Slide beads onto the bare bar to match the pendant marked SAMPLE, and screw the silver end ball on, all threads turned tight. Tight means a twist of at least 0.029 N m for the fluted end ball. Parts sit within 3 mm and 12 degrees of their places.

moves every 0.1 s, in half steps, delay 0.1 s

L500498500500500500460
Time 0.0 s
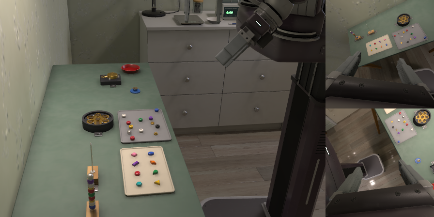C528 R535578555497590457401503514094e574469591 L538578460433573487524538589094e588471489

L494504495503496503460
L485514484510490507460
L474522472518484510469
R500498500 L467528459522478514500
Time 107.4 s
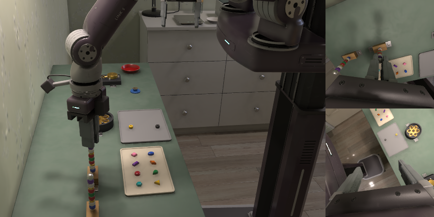C528 R516578538497590457401503514094e555469575 L462621432500600500550500587012e507516453

L501498501500608500500
L501498501500608500500
L501498501500608500500
L501498501501608499500
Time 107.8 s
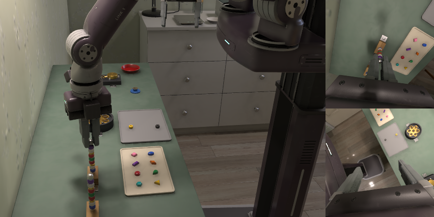C528 R516578538497590457401503514094e555469575 L462621432500600500597500523012e507516453

L503498503501608499500
L503498503501608501500
L501498501501610501500
L501498501500610500500
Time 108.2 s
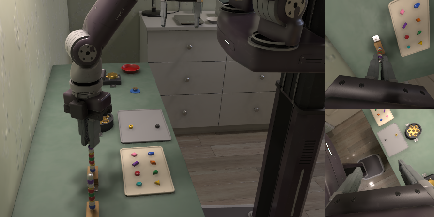C528 R516578538497590457401503514094e555469575 L462621432500600500589500454012e507516453

L501498501500608500500
L501498501500608500500
L501498501500610500500
L501498501500610500500
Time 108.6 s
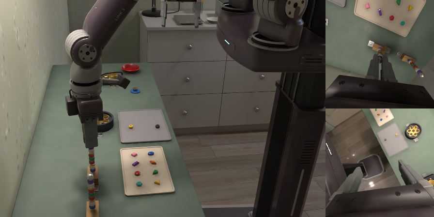C528 R516578538497590457401503514094e555469575 L462621432500600500517500401012e507516453

L501498501500610500500
L501498501500608500500
L501498501501608501500
L504498501501610501500
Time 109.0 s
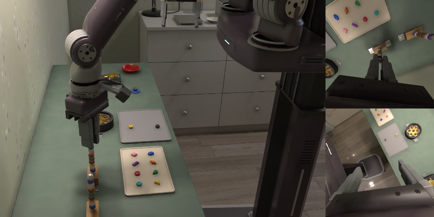C528 R516578538497590457401503514094e555469575 L462621432500600500440500420012e507516453

L504498501500608500500
L501498501500608500500
L501498501500608500500
L501498501500610500500
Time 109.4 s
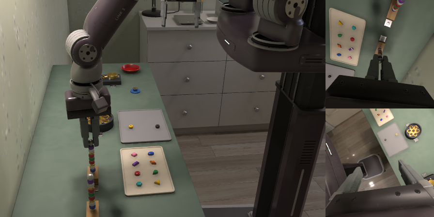C528 R516578538497590457401503514094e555469575 L462621432500600500402500479012e507516453

L501498501501610501500
L501498501501610501500
L501498501500602500510
L501498501500564500507
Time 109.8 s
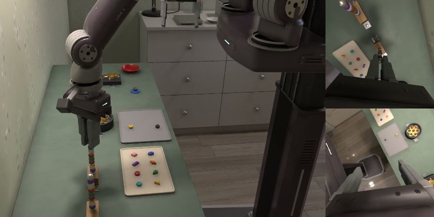C528 R516578538497590457401503514094e555469575 L462621432500600500424500565012e507516453

L503498503500524500500
hold
hold
hold
